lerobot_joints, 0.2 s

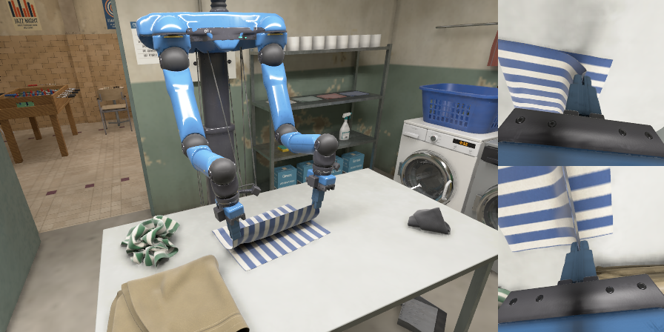R joints 0 31 71 7 -102 84, 613 -185 932, -1 12 -99, 99 13 0, 2. L joints -5 23 83 7 -104 -75, 572 146 931, 2 -12 -99, 99 14 0, 2. Torso joints 756. Base. Camera 1320 -423 1476, -85 35 -39, 39 92 -3
{"right_j1.pos": -0.4, "right_j2.pos": 30.7, "right_j3.pos": 70.8, "right_j4.pos": 7.0, "right_j5.pos": -102.0, "right_j6.pos": 84.3, "right_grip.pos": 2, "left_j1.pos": -5.1, "left_j2.pos": 22.8, "left_j3.pos": 83.5, "left_j4.pos": 7.0, "left_j5.pos": -104.4, "left_j6.pos": -75.1, "left_grip.pos": 2, "t1.pos": 755.7, "forward.pos": 0.0, "left.pos": 0.0, "turn_left.pos": 0.0}

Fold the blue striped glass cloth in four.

{"right_j1.pos": -0.4, "right_j2.pos": 31.4, "right_j3.pos": 73.9, "right_j4.pos": 7.2, "right_j5.pos": -106.0, "right_j6.pos": 84.8, "right_grip.pos": 0, "left_j1.pos": -5.1, "left_j2.pos": 23.7, "left_j3.pos": 86.4, "left_j4.pos": 7.1, "left_j5.pos": -108.3, "left_j6.pos": -74.6, "left_grip.pos": 0, "t1.pos": 732.3, "forward.pos": -0.1, "left.pos": 0.0, "turn_left.pos": 0.0}
